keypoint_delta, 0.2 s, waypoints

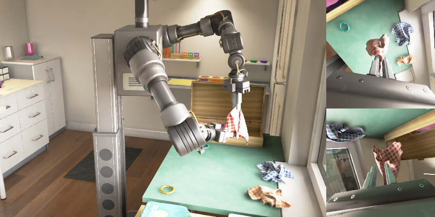R 290 549 1344, 75 25 61, -63 1 77, 24. L 333 440 1400, 7 100 -2, 61 -6 -79, 11. Base. Camera 742, 0 31 95, 100 -1 0

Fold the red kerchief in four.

R507501498493499513496498504 L500501499498500504503499497 B500500500
